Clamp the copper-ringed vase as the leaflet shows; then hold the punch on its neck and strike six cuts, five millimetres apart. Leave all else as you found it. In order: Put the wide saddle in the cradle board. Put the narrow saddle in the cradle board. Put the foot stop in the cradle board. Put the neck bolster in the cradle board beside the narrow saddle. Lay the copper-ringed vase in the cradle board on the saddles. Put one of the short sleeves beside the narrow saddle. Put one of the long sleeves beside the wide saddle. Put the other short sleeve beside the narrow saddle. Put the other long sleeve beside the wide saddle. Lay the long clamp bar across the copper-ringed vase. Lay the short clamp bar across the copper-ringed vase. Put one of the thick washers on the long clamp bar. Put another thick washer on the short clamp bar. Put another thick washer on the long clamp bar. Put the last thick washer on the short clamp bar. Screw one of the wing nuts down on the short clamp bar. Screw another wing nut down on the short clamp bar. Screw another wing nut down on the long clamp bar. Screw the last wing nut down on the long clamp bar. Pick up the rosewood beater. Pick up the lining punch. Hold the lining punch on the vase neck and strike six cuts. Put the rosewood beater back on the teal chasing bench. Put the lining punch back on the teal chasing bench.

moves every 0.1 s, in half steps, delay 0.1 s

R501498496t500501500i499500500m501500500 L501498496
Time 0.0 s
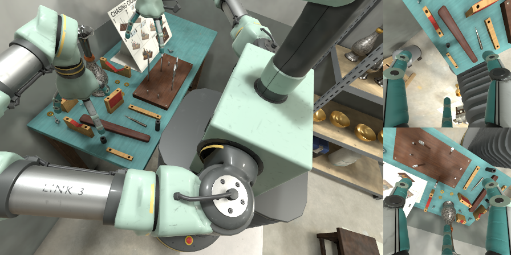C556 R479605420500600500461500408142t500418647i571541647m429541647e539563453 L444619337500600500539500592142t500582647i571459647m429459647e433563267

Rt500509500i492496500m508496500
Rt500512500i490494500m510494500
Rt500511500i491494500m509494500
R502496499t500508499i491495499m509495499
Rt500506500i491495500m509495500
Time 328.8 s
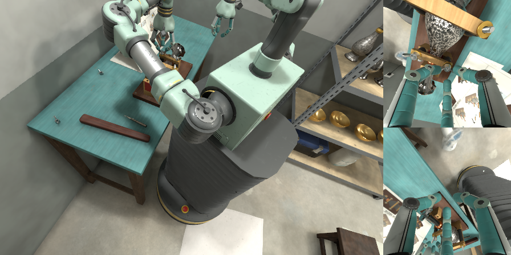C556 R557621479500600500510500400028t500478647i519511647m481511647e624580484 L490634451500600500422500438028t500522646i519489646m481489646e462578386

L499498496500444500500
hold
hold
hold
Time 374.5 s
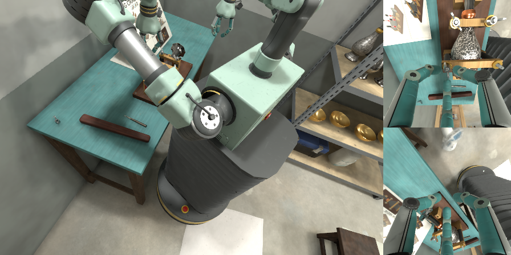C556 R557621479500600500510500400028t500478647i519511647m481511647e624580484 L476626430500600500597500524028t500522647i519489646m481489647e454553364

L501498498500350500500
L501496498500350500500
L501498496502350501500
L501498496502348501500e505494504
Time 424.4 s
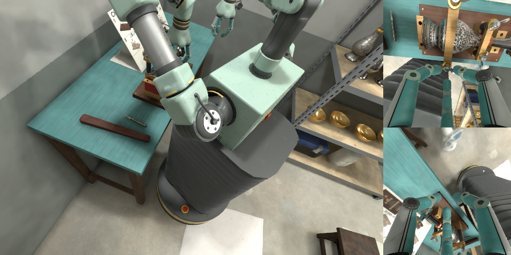C556 R557621479500600500510500400028t500478647i519511647m481511647e624580484 L506626419500600500462500592028t500522647i519490646m482489647e469538367

L501498496502350501500
L501498496500350500500
L499498498500350500500
L499498498500348500500e539474500
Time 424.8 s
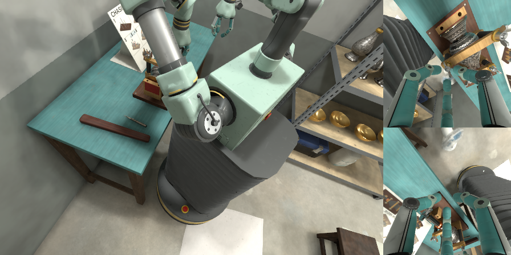C556 R557621479500600500510500400028t500478647i519511647m481511647e624580484 L506626419500600500405500530028t500522647i519490646m481489647e474533366

L501498498500348500500
L501498496500356500500
L501496496502398501500
L499496496502446501500
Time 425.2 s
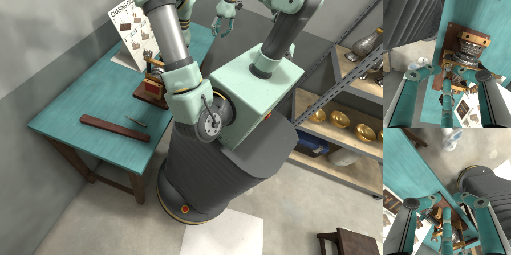C556 R557621479500600500510500400028t500478647i519511647m481511647e624580484 L506626419500600499415500447028t500522647i519490646m481489647e481528366

hold
hold
hold
L501510498500524500500
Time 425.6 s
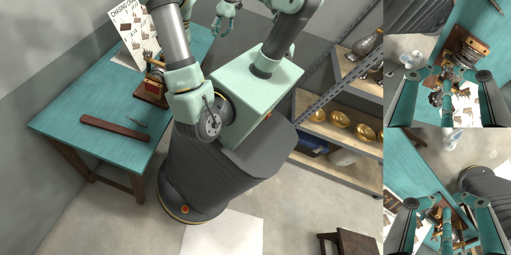C556 R557621479500600500510500400028t500478647i519511647m481511647e624580484 L505626419500600500423500436028t500522647i519490646m481489647e483527365

L501524498500544500500
L501534498500544500500
L501534498t500496500i497501500m504502500
L501524498t500495500i496502500
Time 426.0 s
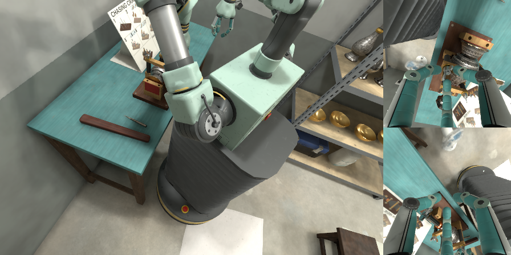C556 R557621479500600500510500400028t500478647i519511647m481511647e624580484 L506630419500600500412500452028t500522647i519490646m482489647e481529367

L501512496500502500500t500495500m504503500
L501502496500502500500t500495500i496502500m505503500
L501498496500506500500t500497500i496502500
L501498496500522500500t500501500m506502500
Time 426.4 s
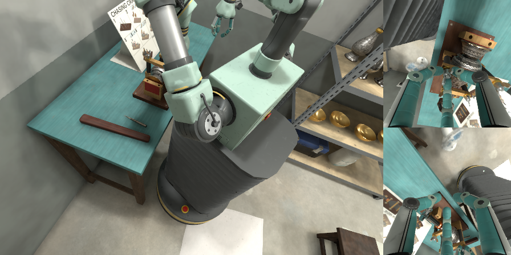C556 R557621479500600500510500400028t500478647i519511647m481511647e624580484 L506633419500600500411500454017t500517647i515492646m485492647e481531369

L501498496500546500500i496502500m506503499
L501498496500582500500i501500500m507503499
L499498496500614500500i501500500m509503499
L499498496500634500500m509502498
